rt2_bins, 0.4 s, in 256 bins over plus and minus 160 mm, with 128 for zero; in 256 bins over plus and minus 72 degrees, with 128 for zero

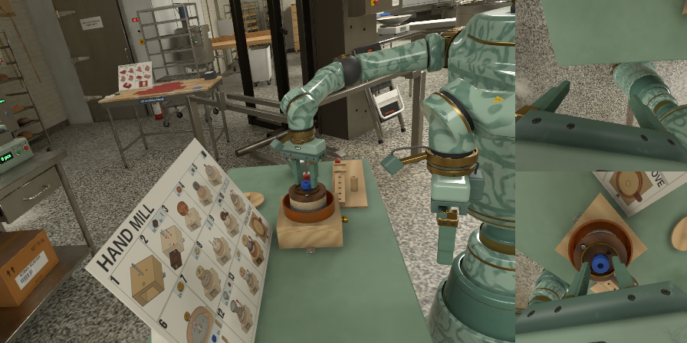R 527 -41 157, 0 1 -100, 77 -63 0, 40. L 334 331 219, 0 0 -100, -39 -92 0, 108. Base. Camera 582 825 598, 8 -91 -41, -99 -2 -14

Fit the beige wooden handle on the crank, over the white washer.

0 128 128 133 128 128 128 162 128 128 128 128 128 128 4 128 128 128
